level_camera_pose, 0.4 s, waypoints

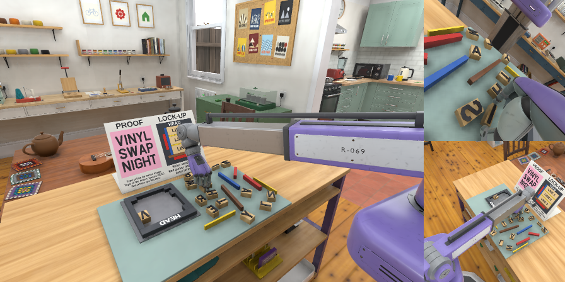R -31 515 768, -5 100 7, 58 8 -81, 25, tips 15 17 122, 16 78 123, 6 36 87, -8 31 78, -18 32 71. Base. Camera 550, 0 38 92, 100 -1 0
R492629442495600507558508419025t500500500i500500500m500500500r500500500l500500500 B500500500

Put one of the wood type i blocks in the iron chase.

R492630442495600507559508420025m499500499l501500499
